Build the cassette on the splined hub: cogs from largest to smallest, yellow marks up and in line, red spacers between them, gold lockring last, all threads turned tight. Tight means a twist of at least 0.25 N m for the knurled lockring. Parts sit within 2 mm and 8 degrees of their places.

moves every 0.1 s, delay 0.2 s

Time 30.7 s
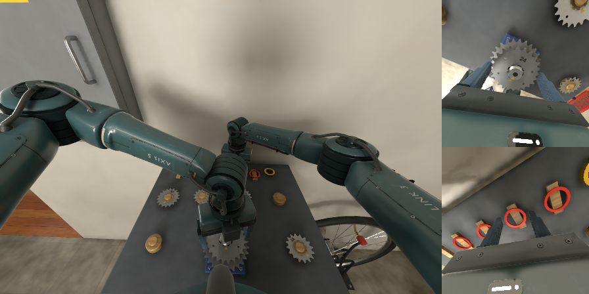C535 R514616366500600501596500472057e563550310 L503601295500600500598500522096e432525308 E500535

L500509500
L500507500
L501505500
L500503500
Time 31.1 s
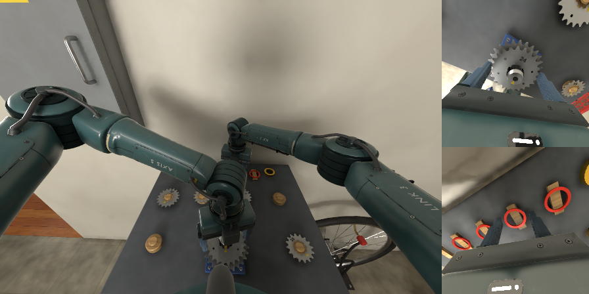C535 R514616366500600501596500472057e563550310 L503605295500600500598500522096e433527309 E500535

L500501500
hold
hold
R500500500500500500472 L500500500500500500510
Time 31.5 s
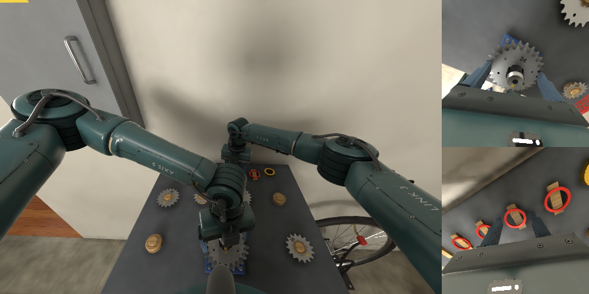C535 R514616366500600501596500472057e563550310 L503606295500600500598500522096e433527309 E500535

hold
hold
hold
hold
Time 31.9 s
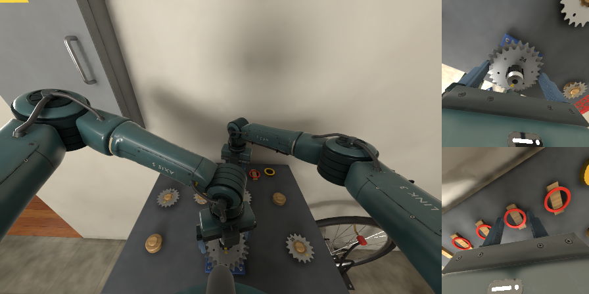C535 R514616366500600501596500472044e563550310 L503606295500600500598500522106e433527309 E500535

hold
L500494500
L500485500
R500495500 L495477501
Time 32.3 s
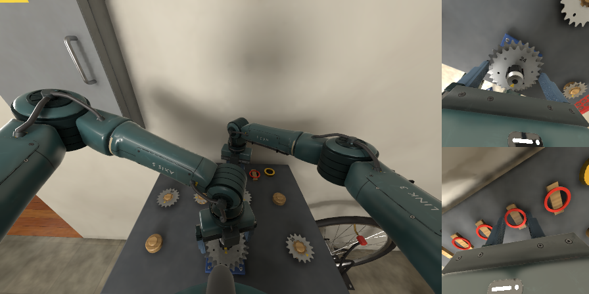C535 R514616366500600501596500472043e563550310 L503606295500600500598500522106e433527309 E500535

R500485500 L487473504
R499474495 L475477507
R497467487 L462485509
R496467476499500500500 L454492511
